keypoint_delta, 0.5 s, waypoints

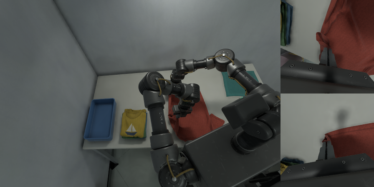R 94 1023 678, -23 97 -1, 97 23 9, 3. L 118 971 441, -19 98 -2, 98 20 11, 2. Base. Camera 1074, -12 83 55, 99 14 0

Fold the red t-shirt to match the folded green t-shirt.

R465500487505501495495499497 L480500492495499497505501495 B500500456
